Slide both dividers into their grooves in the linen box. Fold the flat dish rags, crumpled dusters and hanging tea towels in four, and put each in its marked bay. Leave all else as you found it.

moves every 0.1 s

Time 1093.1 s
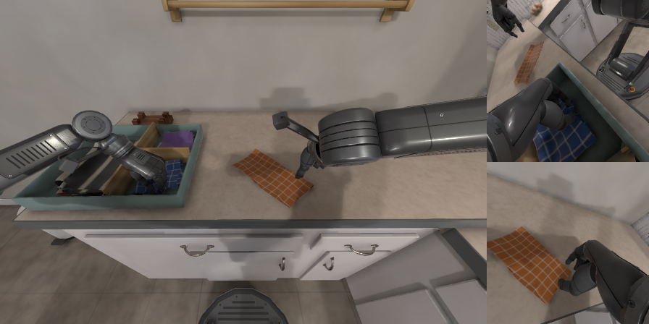C544 R541584328487598512549496587021t515522624i516572626m506544574r490541566l479539559e611522284 L432607328493600501402493516005t515468623i516438624m506457570r490460562l479460556e373562270 E500542

Lm500500502r500500502
Lt500503501i500496501m500500502
Lt499505501i499495501m500500502r500500502l500500502
Lt500506501i499494501m500500502r500500502
Lm500500502
Lt500507501i499494501m500499502r500500501
Lt499505501i499495502
Lt499505501l501501501
Lt500499500i500498501l501501500
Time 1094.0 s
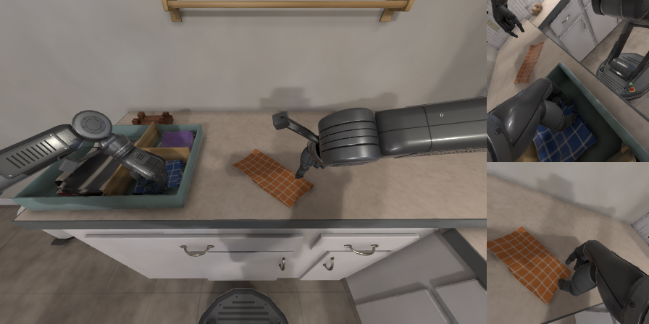C544 R541584328487598512549496587021t515522624i516572626m506544574r490541566l479539559e611522284 L432607328493600501402493516009t515471624i516437625m506456574r490460566l479461560e373562270 E500542

L500503500t500492499i500504499m500500497r500500498l501500498
Lt501490498i501506498r500500497
L500502500t501486497i501510497m500500497l501500497
Lt501487496i502512496m500500497r500500497l500500497
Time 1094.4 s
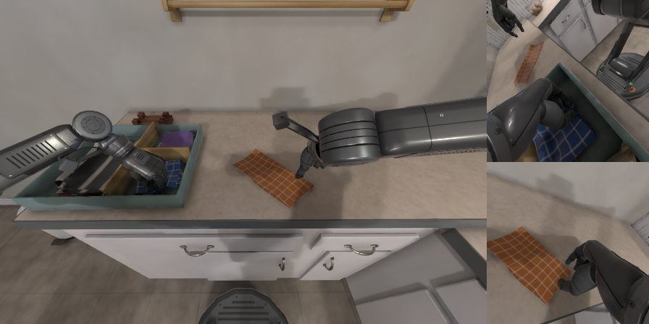C544 R541584328487598512549496587021t515522624i516572626m506544574r490541566l479539559e611522284 L432607328493600501402493516000t516464623i516442623m506456571r490460563l479461557e372562270 E500542

Lt501488496i502510497m500500497r500500497
L501502499i501507498m500500497l500500498
Lt500492497i500506498m500500497r500500497l500499498
Lt500493498i500505499m500500497l501499498
Lt500495499i500502500m500500497r499499497l500499498
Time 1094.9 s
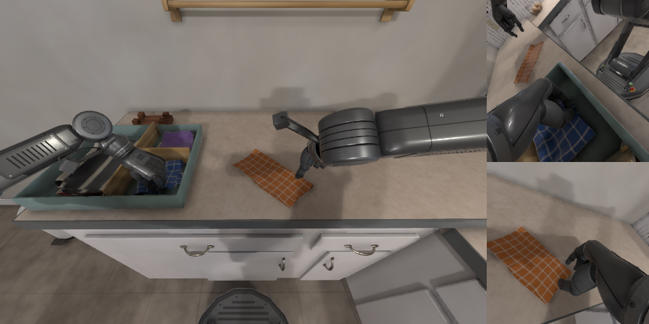C544 R541584328487598512549496587021t515522624i516572626m506544574r490541566l479539559e611522284 L432607328493600501402493516000t516461622i517445623m507456567r491460560l479460554e373562270 E500542

Lm500500497l500499498
Lt501491498i501506498
Lt501489497i502508497m500499498r500499499l500499499
Lt501488496i502509497l500499499
Lt501487495i502510496r500499499
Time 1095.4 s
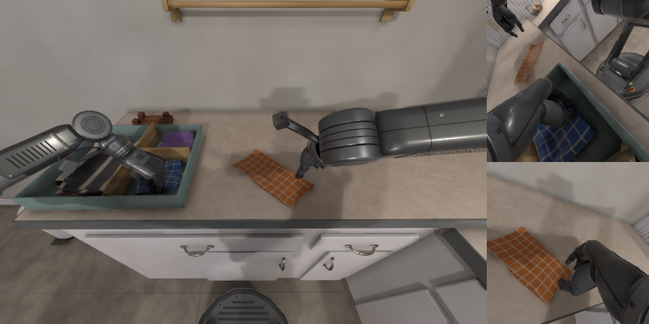C544 R541584328487598512549496587021t515522624i516572626m506544574r490541566l479539559e611522284 L432607328493600501402493516000t516460623i517445624m507455563r490458556l478458551e373562270 E500542

Li501511496r500499499
hold
Lr500499499
hold
L501502500
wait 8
L501497500
L500492500
